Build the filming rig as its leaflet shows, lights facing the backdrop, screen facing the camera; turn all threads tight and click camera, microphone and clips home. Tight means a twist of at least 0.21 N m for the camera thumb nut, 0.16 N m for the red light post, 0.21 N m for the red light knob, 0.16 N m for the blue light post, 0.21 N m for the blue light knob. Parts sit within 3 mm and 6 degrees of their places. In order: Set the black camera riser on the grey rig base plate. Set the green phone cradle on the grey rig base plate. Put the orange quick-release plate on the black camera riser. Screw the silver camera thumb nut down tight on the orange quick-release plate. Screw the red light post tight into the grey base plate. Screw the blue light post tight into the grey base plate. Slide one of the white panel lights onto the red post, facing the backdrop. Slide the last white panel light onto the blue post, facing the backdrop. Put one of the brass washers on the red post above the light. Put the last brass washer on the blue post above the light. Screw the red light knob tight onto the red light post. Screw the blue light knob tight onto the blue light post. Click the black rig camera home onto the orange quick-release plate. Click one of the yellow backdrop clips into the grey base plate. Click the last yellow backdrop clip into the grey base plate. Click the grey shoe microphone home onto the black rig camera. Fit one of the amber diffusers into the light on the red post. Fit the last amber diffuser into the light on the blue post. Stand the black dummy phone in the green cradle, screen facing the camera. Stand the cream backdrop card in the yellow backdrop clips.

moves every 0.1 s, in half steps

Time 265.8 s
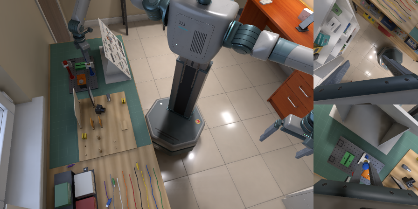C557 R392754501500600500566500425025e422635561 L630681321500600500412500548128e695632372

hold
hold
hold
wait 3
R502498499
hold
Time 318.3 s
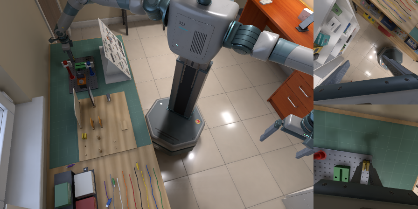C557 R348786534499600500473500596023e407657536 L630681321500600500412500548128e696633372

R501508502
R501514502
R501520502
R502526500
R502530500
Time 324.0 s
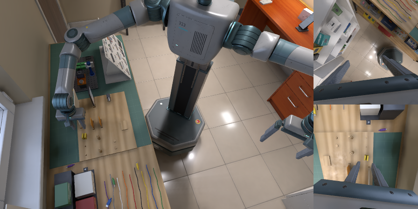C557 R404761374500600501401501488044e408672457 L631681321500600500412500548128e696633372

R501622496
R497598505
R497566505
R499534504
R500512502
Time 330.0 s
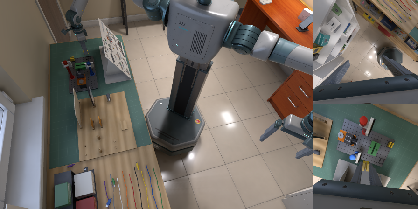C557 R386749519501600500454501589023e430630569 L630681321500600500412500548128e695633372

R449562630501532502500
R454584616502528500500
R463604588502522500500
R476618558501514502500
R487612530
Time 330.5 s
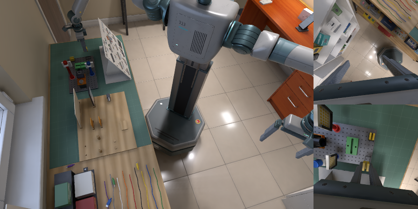C557 R377768541501600500472501596023e426636566 L630681321500600500412500548128e695632372

R495592511
R499560504
R501530502
hold
hold
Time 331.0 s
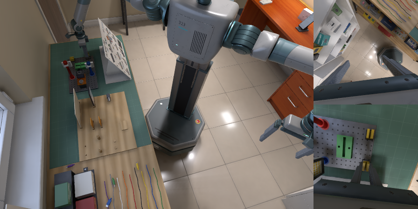C557 R376781543500600500473500596023e420642559 L630681321500600500412500548128e695633372

hold
R502498500
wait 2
R504498499
hold
R504498499
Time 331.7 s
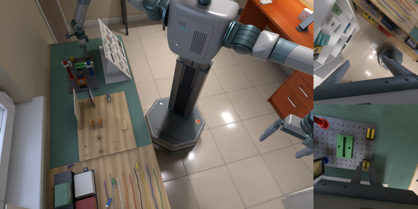C557 R377781542500600500473500596023e420642559 L630681321500600500412500548128e695633372

hold
hold
hold
R502508500
R503516503
R503520503
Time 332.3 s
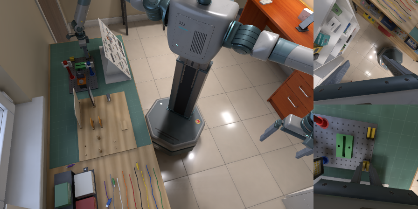C557 R377782542500600500473500596023e419643558 L630681321500600500412500548128e695633372

R501518502e487510478
R502516500e487508478
R502514500e484506480
Re493504488
hold
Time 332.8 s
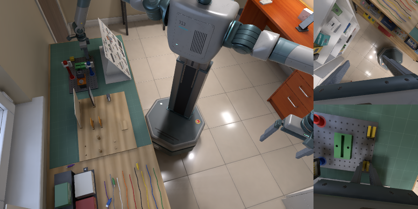C557 R377786542500600500473500596023e417644554 L630681321500600500412500548128e696632372

hold
hold
R501510502
R501516502
R501522502
R500528500e482516471 Le498500500
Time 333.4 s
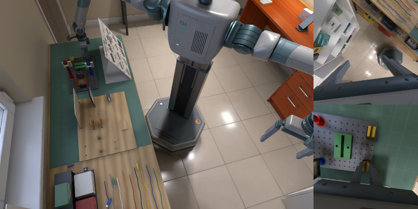C557 R377786542499600500473500596023e416645554 L631681321500600500412500548128e696632372

R500532500500500498500e481516469
R502534500
hold
hold
R502524500
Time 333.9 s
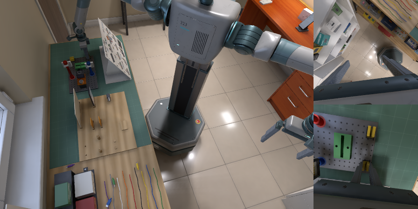C557 R377786543500600500473500596023e415645552 L631681321500600500412500548128e695632372

R502514500
R502506500
R502500500
R502498500
R502496500
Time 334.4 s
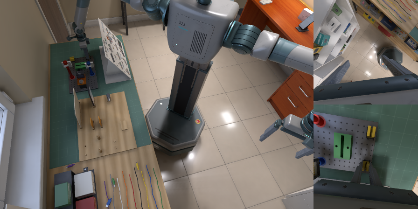C557 R377786543500600500473500596023e416644553 L630681321500600500412500548128e695632372

hold
hold
hold
R502496500500500500521
hold
hold
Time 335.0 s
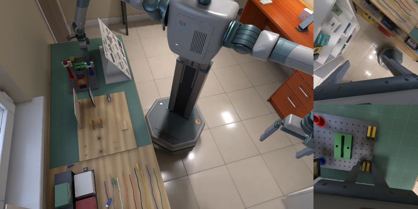C557 R377786542500600500473500596044e416643553 L630681321500600500412500548128e695632372

hold
R501490502
R501472502
R501444502e519462525
R502412500
R504388491498496500500
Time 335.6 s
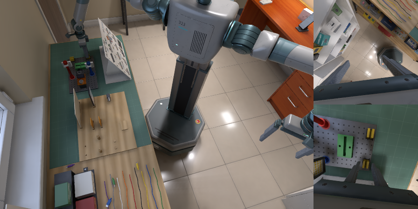C557 R377778543500600500473500596044e419638557 L630681321500600500412500548128e696632372

R508372473498490500500
R514378442500478500500
R520398408500464500500
R527428379500452500500e504478499
R532454364500446498500e489502487
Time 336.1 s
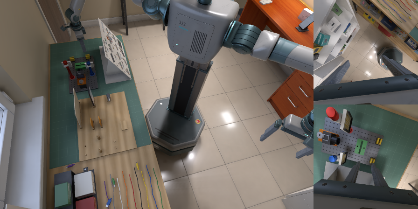C557 R379756532499600500459499591044e425624563 L630681321500600500412500548128e695632372

R538474357499442498500e478518478
R544488356498440500500e469532468
R552498358498440500500e464542463
R560504360498440500500
R565508363498440500500
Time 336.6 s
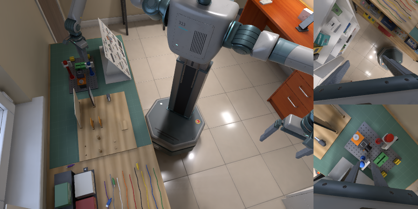C557 R389752498500600500422500562044e419631556 L630681321500600500412500548128e695632372

R575512368500438500500
R583514374500438500500
R591516378500440500500
R597518385498440500500
R602524391498442500500
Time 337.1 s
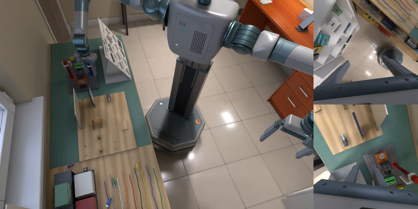C557 R406755470500600501402500521044e410645543 L630681321500600500412500548128e696632372

R605534397498442500500
R606546402498444500500
R596560414500450500500
R585576430500458500500e486592404
R561580449500470500500
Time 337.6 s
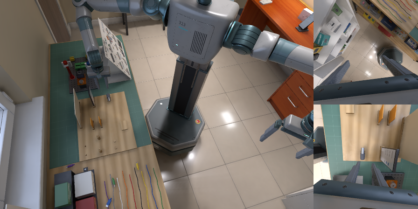C557 R427766450500600500402500482044e404664524 L630681321500600500412500548128e696633372

R538574470498482500500
R517554488
hold
R502510500500498500500
hold
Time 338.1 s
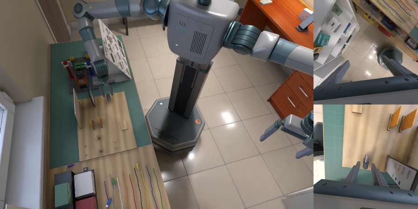C557 R431777446500600500404500474044e404672517 L630681321500600500412500548128e696633372

hold
hold
hold
hold
R499498504
hold
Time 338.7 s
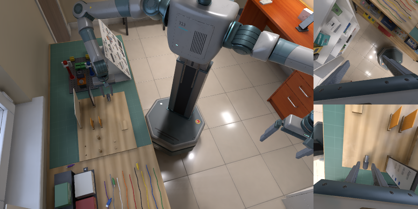C557 R431777446500600500404500473044e404672517 L630681321500600500412500548128e696633372

R499498504
hold
hold
R500518502
R500538502
R500554502
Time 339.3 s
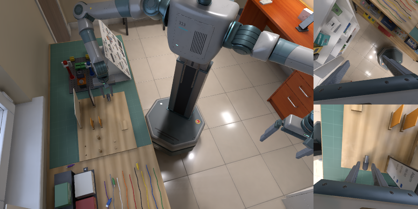C557 R431779446500600500404500473044e404673516 L631681321500600500412500548128e696633372

R500554502
R500538500
hold
hold
hold
hold
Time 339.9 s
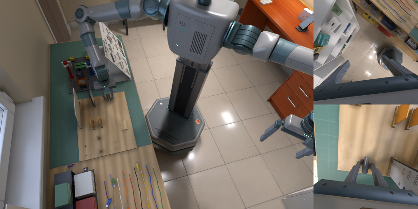C557 R431787446500600500404500473044e405677515 L630681321500600500412500548128e696633372

R501498502498500500460
R501500502500500500460
R500500502500500500460
R500500500500500500490
R500490500500500500490
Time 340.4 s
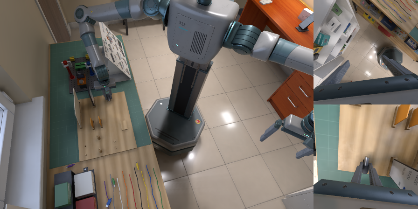C557 R431787446500600500404500473022e405677515 L631681321500600500412500548128e696633372

R500474502500500500490
R488452509
R469434526
R442424544
R420424561
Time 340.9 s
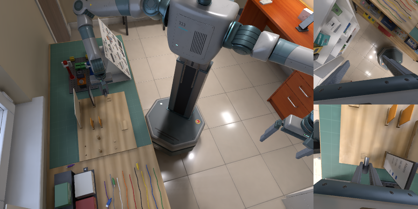C557 R425775450500600500404500473022e404670521 L630681321500600500412500548128e696633372

R403430572
R395438578
R391440579
R388442580
R388442580500502500500
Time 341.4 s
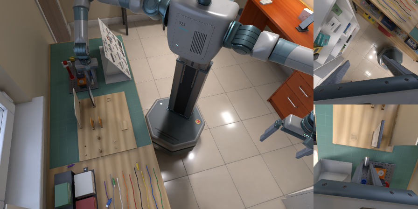C557 R402762467500600500404500473022e407651537 L630681321500600500412500548128e696633372

R388442580
R393448577
R398460574
R415484562
R440510543
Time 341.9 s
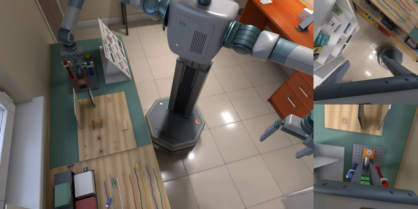C557 R381754482500600500403500474022e412641546 L630681321500600500412500548128e696633372

R467522527
hold
R497506505
R501500502
hold
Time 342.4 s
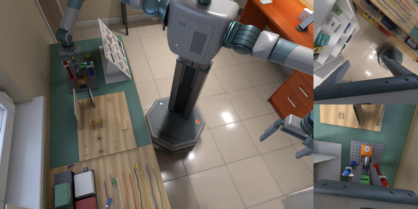C557 R378757484500600500403500474022e411641546 L630681321500600500412500548128e696633372

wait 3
R502498500
hold
hold
R504508501500498500500
R504516501
R503522503
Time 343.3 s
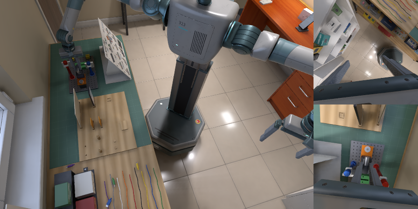C557 R378758484500600500404500473022e411642545 L630681321500600500412500548128e696633372

R501518502
R502516500
R502514500
hold
hold
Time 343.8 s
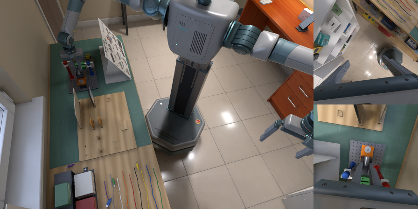C557 R378762484500600500404500473022e410644544 L630681321500600500412500548128e696633372

hold
hold
R501510502
R501516502
R501522502
R501528502
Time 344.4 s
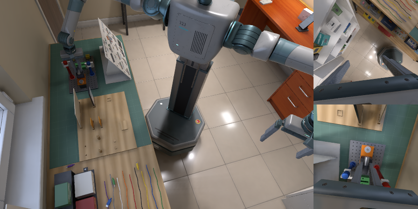C557 R378762484500600500404500473022e410644544 L631681321500600500412500548128e695632372

R502530500
R502534500
R502536500
R502534500
R503524503
